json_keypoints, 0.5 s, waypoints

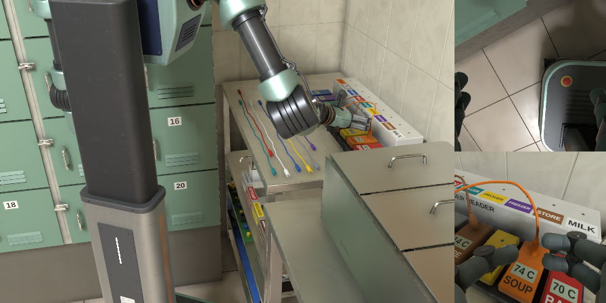R 423 -538 991, 71 -59 -39, -58 -80 15, 21, tips 0 -20 130, 12 19 130, -12 19 131. L 216 263 608, 15 3 -99, 0 -100 -3, 126, tips 0 75 145, 12 -74 147, -12 -74 147. Base. Camera -957 -616 1641, 81 31 -49, 34 -94 -3
{"right": {"points": [338.7, -467.1, 1037.7, 435.5, -521.7, 988.1, 411.4, -554.6, 994.4], "thumb": [0.0, -19.7, 129.7], "index": [11.5, 18.7, 130.4], "middle": [-11.5, 18.7, 130.7]}, "left": {"points": [197.4, 259.3, 726.1, 215.4, 190.3, 605.1, 215.7, 336.3, 610.1], "thumb": [0.0, 75.1, 145.5], "index": [11.5, -74.1, 146.5], "middle": [-11.5, -74.1, 146.5]}, "base": [0.0, 0.0, 0.000]}

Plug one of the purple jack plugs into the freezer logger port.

{"right": {"points": [341.7, -513.7, 1056.7, 437.2, -506.5, 981.4, 443.2, -544.9, 997.1], "thumb": [0.0, -20.5, 129.9], "index": [11.5, 19.3, 130.2], "middle": [-11.5, 19.0, 130.5]}, "left": {"points": [198.0, 259.2, 726.1, 215.8, 190.1, 605.1, 216.2, 336.1, 610.0]}, "base": [0.5, -0.1, 0.001]}
